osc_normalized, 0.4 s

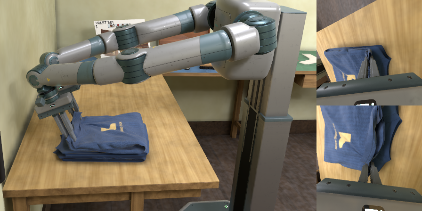R 693 -50 73, -37 2 -93, 93 -5 -38, 8. L 704 146 74, -38 3 -93, 92 -6 -38, 7. Base. Camera 597 1400 710, -15 -92 -37, -99 14 5

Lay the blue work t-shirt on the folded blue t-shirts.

[0.008, 0.000, -0.025, 0.000, 0.000, 0.000, 0.93, 0.010, -0.004, -0.020, 0.000, 0.000, 0.000, 0.91, 0.000, 0.000, 0.000]
